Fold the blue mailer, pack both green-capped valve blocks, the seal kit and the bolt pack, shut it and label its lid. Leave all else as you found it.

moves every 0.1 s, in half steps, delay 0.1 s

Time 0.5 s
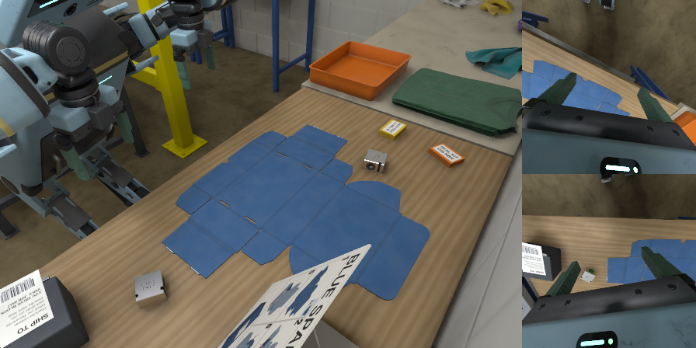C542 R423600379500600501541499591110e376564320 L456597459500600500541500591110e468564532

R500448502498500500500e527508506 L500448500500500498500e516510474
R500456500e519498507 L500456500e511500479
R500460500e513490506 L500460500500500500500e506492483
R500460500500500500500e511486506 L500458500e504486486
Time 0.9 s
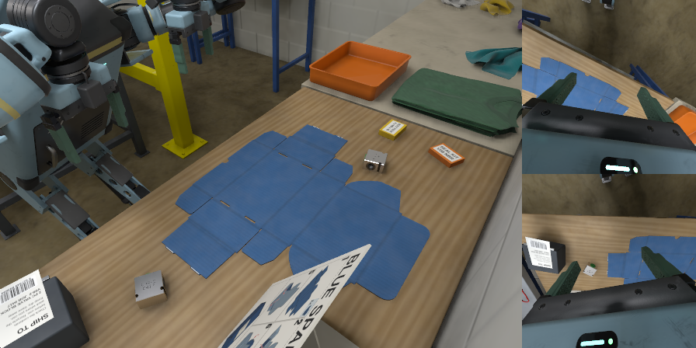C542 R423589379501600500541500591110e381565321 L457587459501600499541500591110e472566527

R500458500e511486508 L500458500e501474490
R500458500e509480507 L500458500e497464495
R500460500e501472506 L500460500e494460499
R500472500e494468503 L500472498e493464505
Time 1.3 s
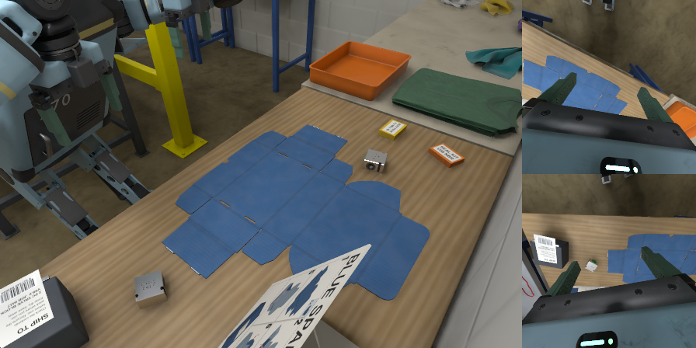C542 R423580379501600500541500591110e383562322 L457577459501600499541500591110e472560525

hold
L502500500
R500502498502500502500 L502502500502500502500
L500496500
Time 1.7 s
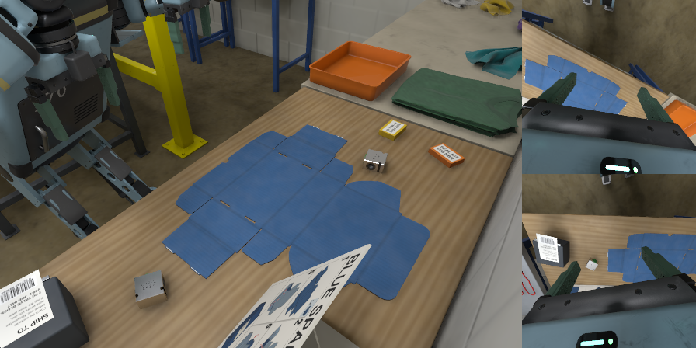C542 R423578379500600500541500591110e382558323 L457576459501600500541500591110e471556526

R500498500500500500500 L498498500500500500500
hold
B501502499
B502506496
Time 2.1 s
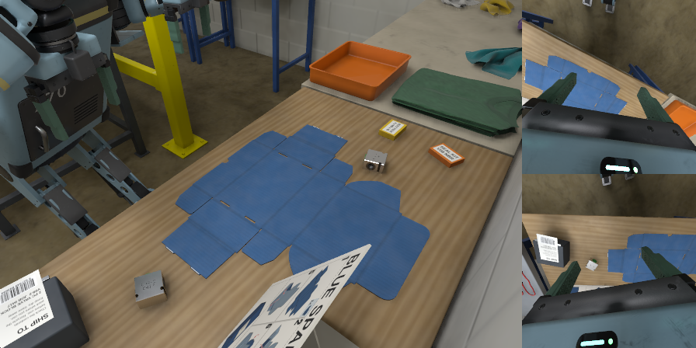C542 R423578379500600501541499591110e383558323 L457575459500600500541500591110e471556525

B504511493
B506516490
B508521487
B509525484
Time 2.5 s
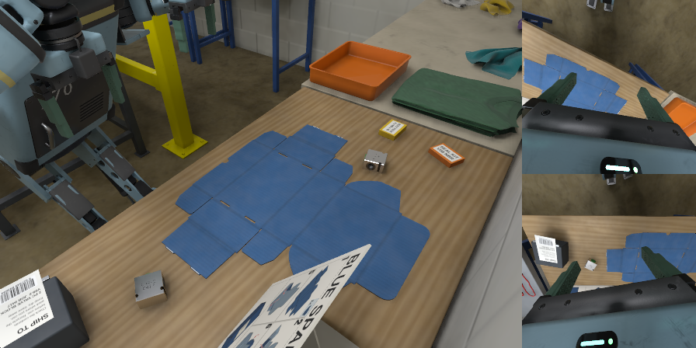C542 R425578381500600501544499590110e383558325 L461575460500600500544500590110e476556526

B510529482
B512532480
L502500502 B513534479
B513536478
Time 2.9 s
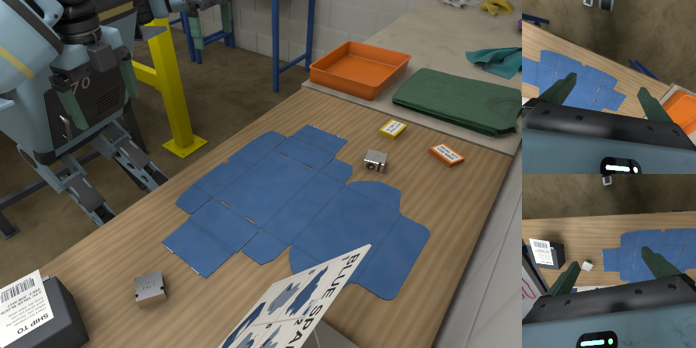C542 R430578387500600501548499587110e385558333 L470575463500600500548500587110e488556529

B513536477
B514537476
B514537477
B514536478
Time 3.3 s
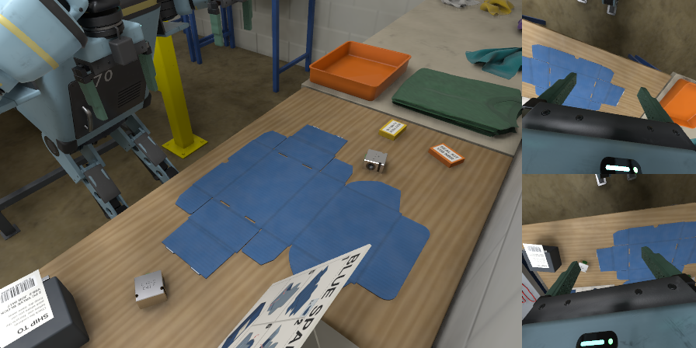C542 R437578393500600501554499584110e389558342 L483575467500600500554500584110e505556531

B513534479
B512531480
B510528482
B509525484
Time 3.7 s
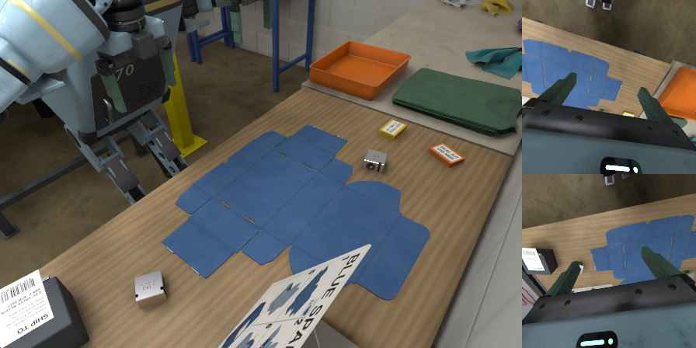C542 R445578398500600501560499580110e393558351 L494575469500600500560500580110e521556531

B507520487
B506516490
B504511493
B502506496
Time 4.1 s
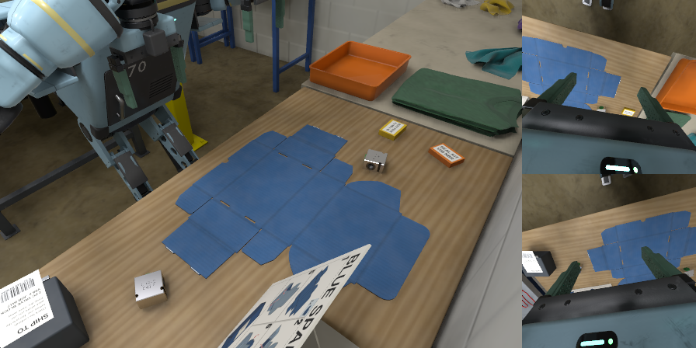C542 R449578401500600501562499578110e395558356 L501575470500600500562500578110e530556531

hold
hold
hold
hold
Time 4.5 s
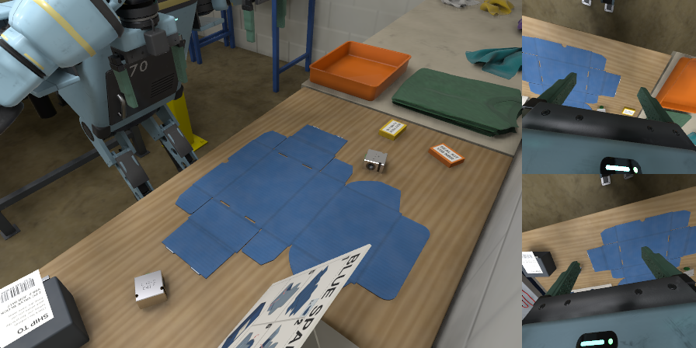C542 R449578401500600501563499578110e396558357 L501575470500600500563500578110e532556531

hold
R521526479500500500491e486494496 L523528479500500500491e499494506
R543550456502500498482e477486495 L546554458498500502482e500490512
R552562443e477482495 L560564448e498486512
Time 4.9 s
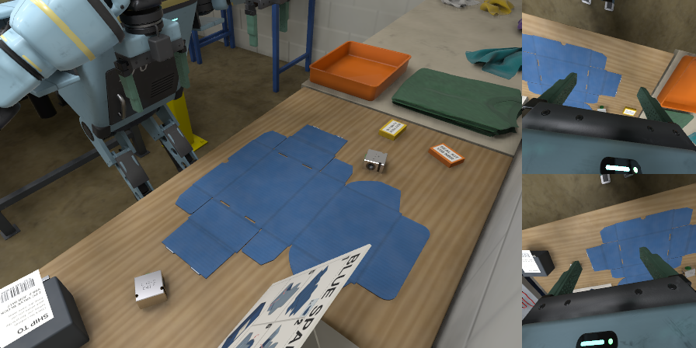C542 R451580400500600500563499578104e395557356 L503577468500600500563500578109e532556532

R552562443502500498491e484484498 L562566448496500501489e496486501
R552560445503500496500e498502500 L560564450496500501500e500500488
R552560445503500496491e510520499 L560564450496500501491e503506490
R554564443e508516501 L560566448e504532470
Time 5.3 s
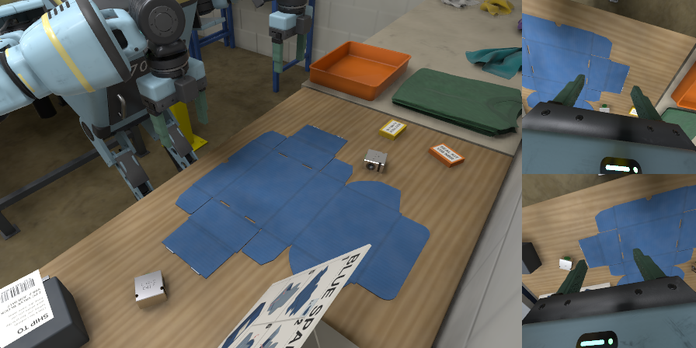C542 R462593388501600503563497578083e392555356 L515591457498600498563503578083e532554532

R554564445500500498491e524532503 L560566448498500500491e503542464
R554560445501498496500 L558566448498500502500
R552562445503498496491 L558564448496500501491
R552562445 L556566449
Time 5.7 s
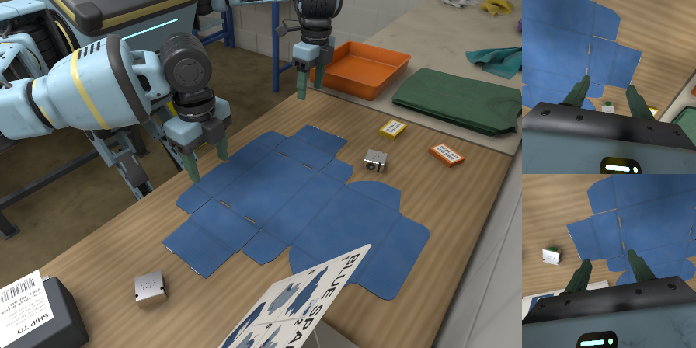C542 R475607375503600504562495578058e397562357 L530606445496600497563505578059e532560524

R552562447500500498491 L558566450496500501491
R552562447 L558566448
R552562447500500498493 L558566450496500499493
R547556452503500496500 L553558453498500500500
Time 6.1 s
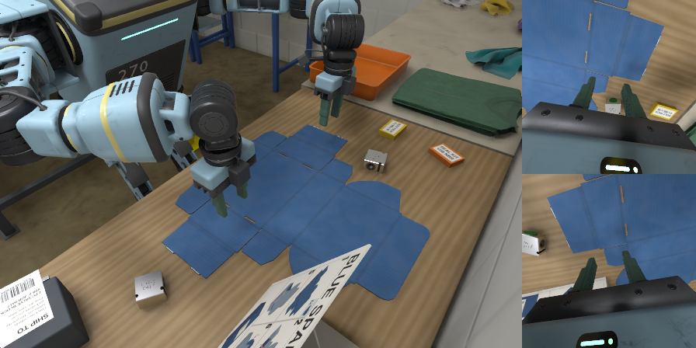C542 R486620363504600506562493578041e405568360 L542620434495600495563508578041e531568514

R540548459 L544550462
R524528475 L526530475498500500500
R509510493
hold
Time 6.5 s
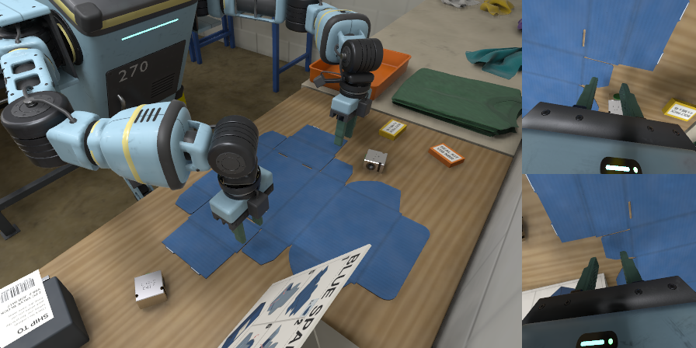C542 R492629356505600507562491578040e413573364 L550629427494600494562509578040e527573503

hold
R504540501 L502538488
R508578499 L503574476
R506584501500502500500 L501582478
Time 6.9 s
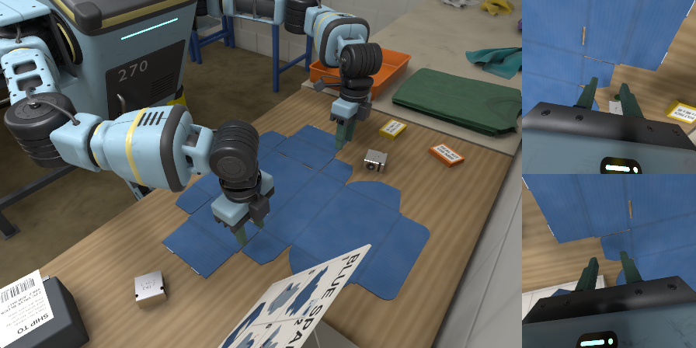C542 R493634356505600507562491578040e413574365 L550634426494600493562509578040e527574502

R504562501 L502560486
R500544502 L499542496
R500534500 L500532500
R500518498 L500518500
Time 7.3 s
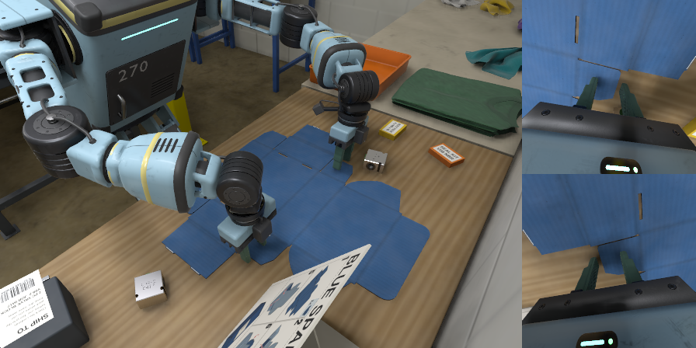C542 R494647356506600507563491577040e415581367 L550646423494600493562509578040e524581497

hold
hold
R505504505 L497506495
R509502509 L493502489
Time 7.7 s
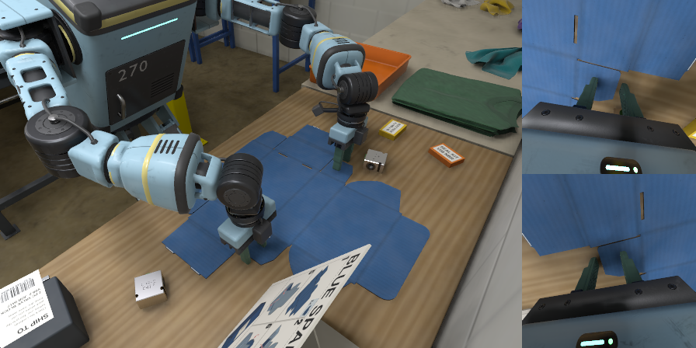C542 R494647356506600506563491577040e415582367 L550646423495600493562508578040e523581497

R512500514 L488500484
R512500514 L488500484
R509500509 L491500491
hold
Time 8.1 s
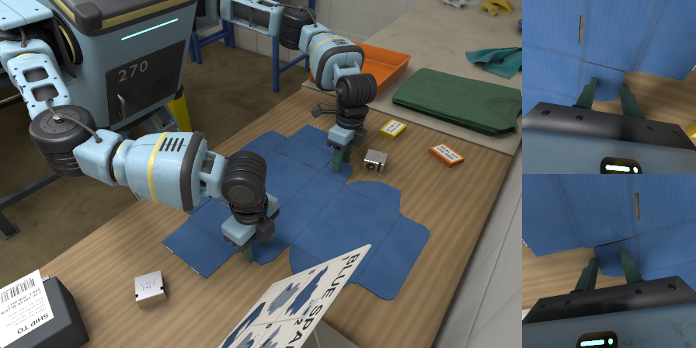C542 R495647357505600506563493577041e417582368 L549646422495600494562507578042e523581495

L491500491
hold
R507496511 L491496491
R508472513507498495500 L490472488493502505500
R512444516511498491500 L488444486489502509500
R517438523518500484500 L482438481480500515500
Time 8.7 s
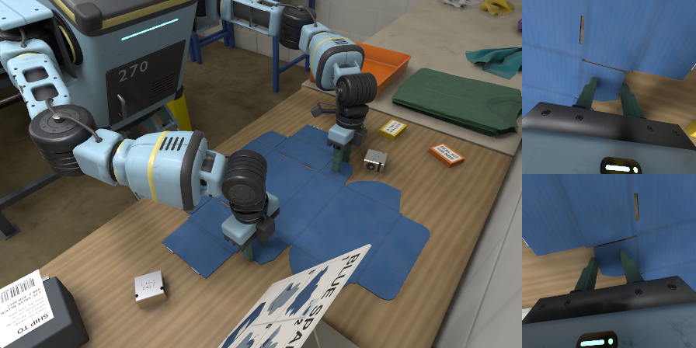C542 R495647358505600506563493577042e416581367 L549646422495600494562507578042e523581496

R520450527525500479500 L479452477475500521500
R520464527529498478500 L479464475472500524500
R522468529530498476500 L476466472470500524500
R526474532530500476500 L474472468470502524500
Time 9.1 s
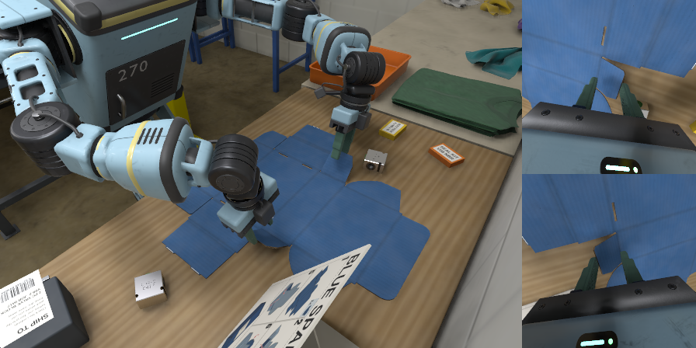C542 R498634361517596521561473575041e413579365 L546633418483596479560527575041e526578501

R528480534530500476500 L472480468470502524500
R528488534532498476500 L472488466470500524500
R528498534529498478500 L472498466473500522500
R533514541523500483500 L467512461479500519500
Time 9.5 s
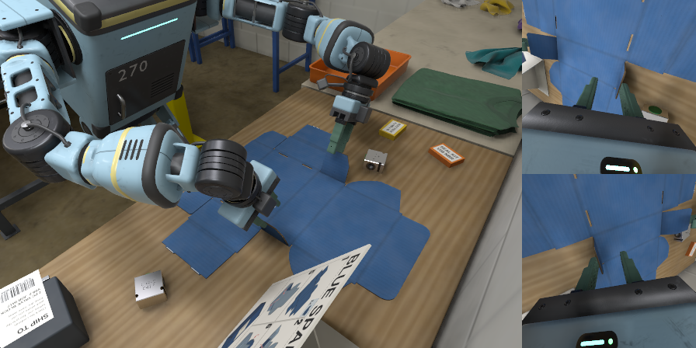C542 R503627367533586540554449567040e410582364 L541626412468586459554552567040e526582504

R536532545516500488500 L464530457486500514500
R540542546509500493500 L464544453
R537538542 L466538455496500501500
R527548536 L471548466
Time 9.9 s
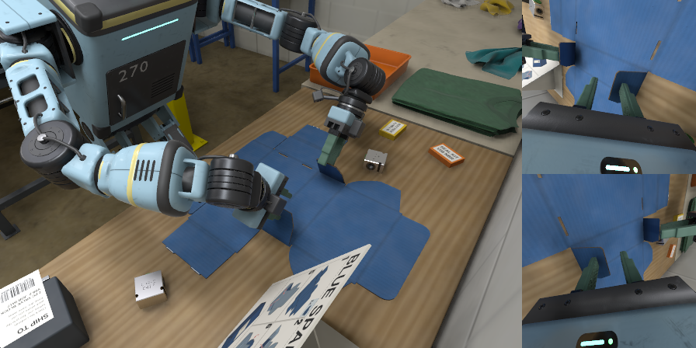C542 R510632376540577550549436560040e412588367 L534631403460577451548564560040e524588501

R519554525 L479554475
R510538514 L490538486
L495514495
L496508497
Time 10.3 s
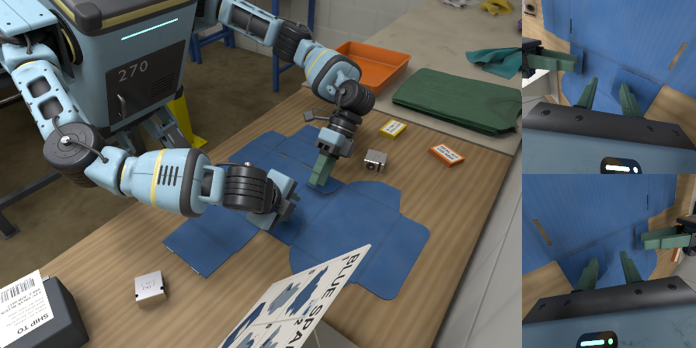C542 R514640381540577550549436560040e417592371 L530639398460577450548564560040e520592495

hold
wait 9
R501506504500500502500 L496504497
R500492500491500509500 L500490502509500493500
R495476493481500518500e515456496 L505474507520500485500
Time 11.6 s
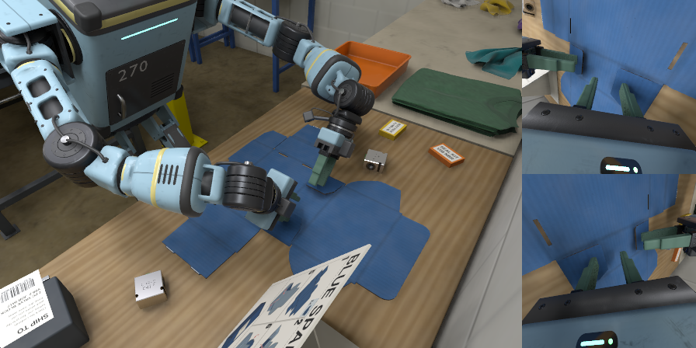C542 R514641381540578548549437560040e417592371 L530639398461577450548564560040e520592495

R486462484475500521500 L514462516525500479500
R479460475473500520500 L519462525527500480500e506442487
R474468468475500523500 L526468532527500480500
R473476464477500521500 L530476532525500479500
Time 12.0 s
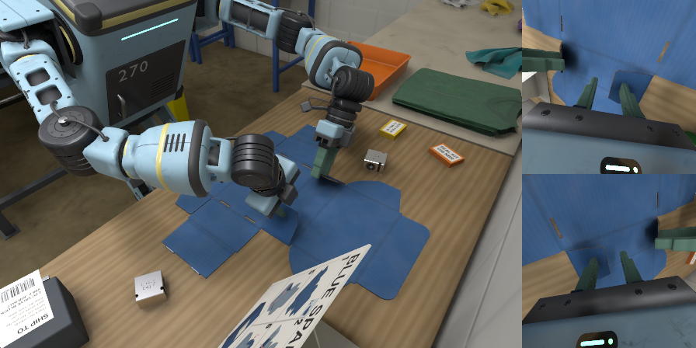C542 R512634378529589534556455569040e419582370 L532633401472589464556545570040e521582493

R481488477484500514500 L519488523516500486500
hold
hold
R502500500
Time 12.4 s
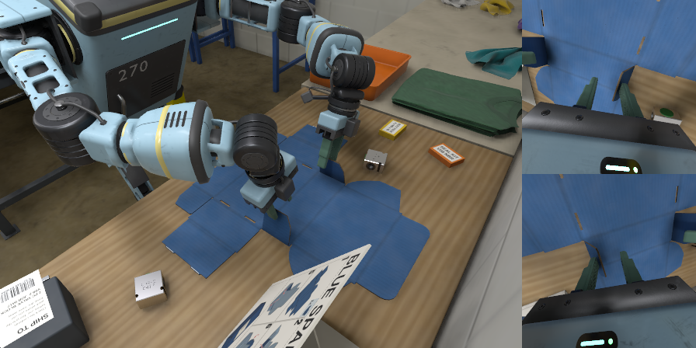C542 R508631374519595524560470574040e420577370 L536630406481595475559531574040e522576492

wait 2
R500500500
L500502500
L498502500
hold
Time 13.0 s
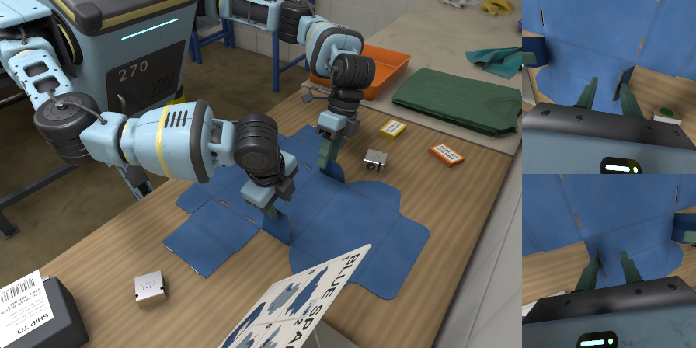C542 R508631374519595524560469574040e420577370 L536630406481595475559531574040e522577492

hold
hold
R463504507495500503500 L487504535505500497500
R425506514491500507500 L472506569509500493500
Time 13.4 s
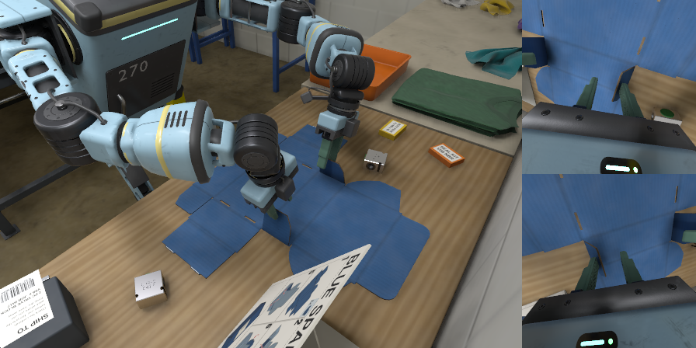C542 R508631374519595524560469574040e420577370 L536630406481595475559531574040e522577492

R404510519491500509500 L461508587511500493500
R404514525491500509500 L455512589511500493500
R405520527493500507500 L453520588509500493500
R407522529493500507500 L452520586509500495500
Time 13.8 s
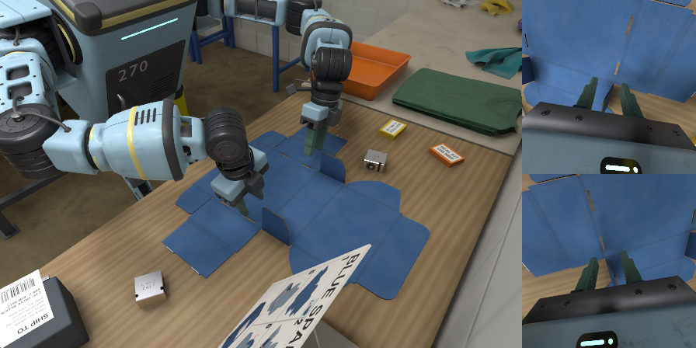C542 R490633377514598517562478576040e405577360 L528632422486597482561522576040e529576508

R405522529493500507500 L451520588509500495500
R403522529493500507500 L451520588509500495500
R405522529493500507500e438494483 L452522586509500495500
R407524529493500507500e445496488 L452524584509500495500
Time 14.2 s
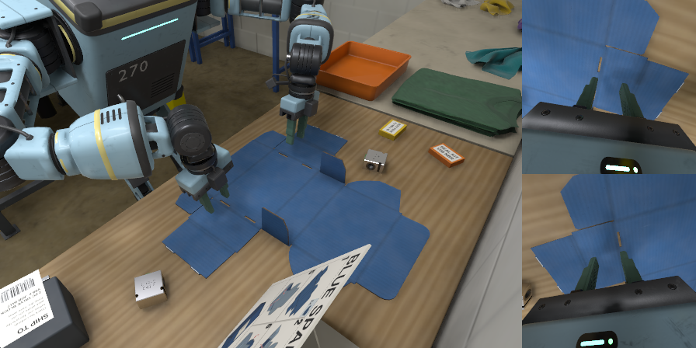C542 R470638383510599511562485577040e390578355 L518636441491599488562515577040e532577524

R426526524495500507500 L460528567506500497500
R447534517497500506500 L473534549506502499500
R473536508 L486536526504502499500e499508510
R490532503 L495532509
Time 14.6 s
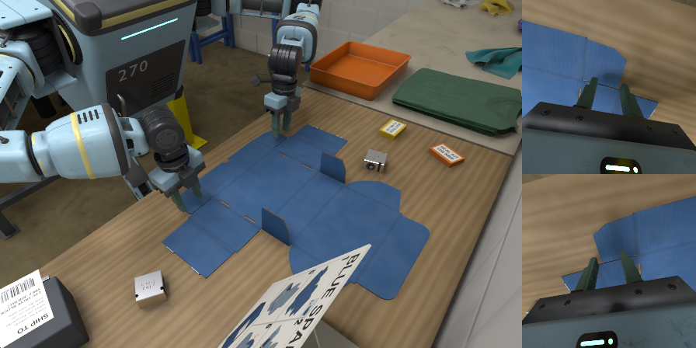C542 R454644389506600507563491577040e380579353 L510643455494600492562510578040e532579533

R498522500 L498520502
L500508500
hold
hold
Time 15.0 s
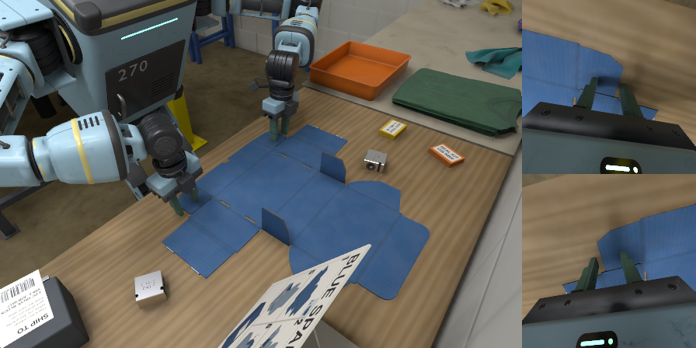C542 R453647389506600506563491577040e380580354 L509646456495600493563509577040e532580533

R505506505 L497504495
R509502509 L491502491
R512500514 L488502486
R512500514 L488502486
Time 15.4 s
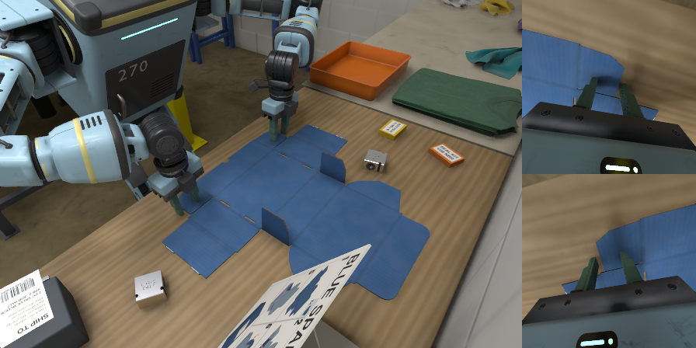C542 R453647389505600506563492577041e381580354 L509646456495600494563508578041e532580532

R509500509 L493502489
R507500509 L493502491
R507500509502498498500
hold
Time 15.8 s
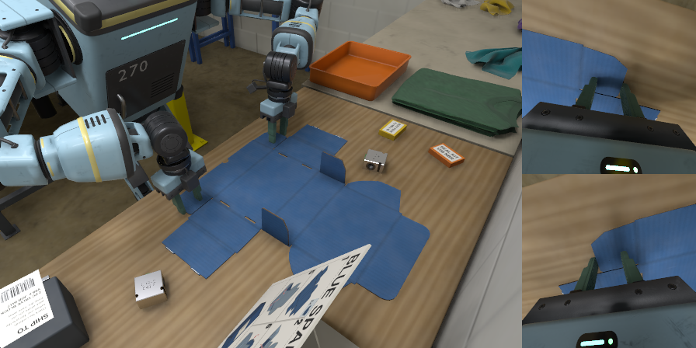C542 R454647390505600506564493577042e382581354 L508646455496600495562507578042e532580531

R507496509 L491496491495500503500
R508472513507500495500 L487472490493500507500
R511444520512502490500 L482446487488500510500
R517438525519502482500 L476440483480500515500
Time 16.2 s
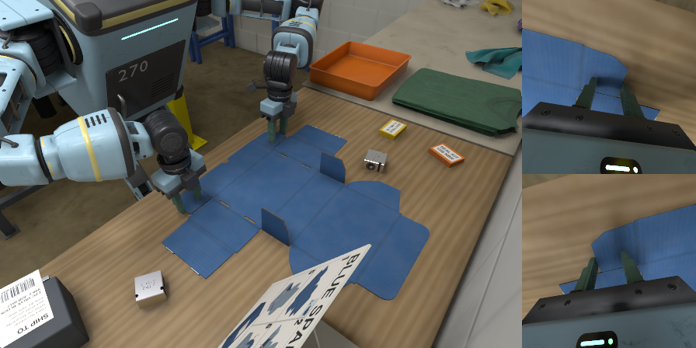C542 R454645390504600506564493577042e382580354 L508645455495600494562508578043e532579531

R520450529527500478500 L475450478473500520500
R522464529530498476500 L475462474470500524500
R524470532532500474500 L474468470468500526500
R526476534532500474500 L472474468468500526500
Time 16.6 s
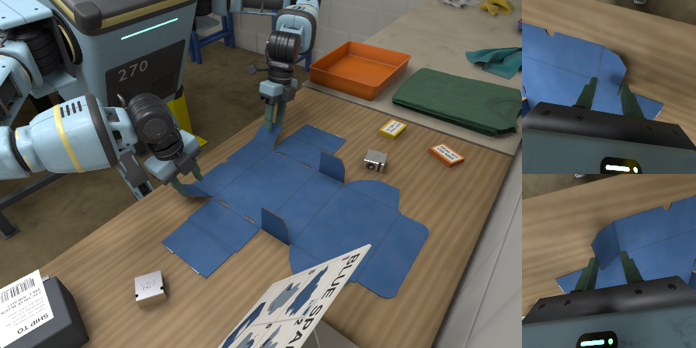C542 R457633394517596520562474574041e376578353 L504633452484596479560526576042e532577538

R528482534530500476500 L472482468470500526500
R528490534530500476500 L472490468470500526500e495518522
R529498536530500476500e485522504 L471498466472500524500
R533514539523500481500e501524504 L467512461479500519500
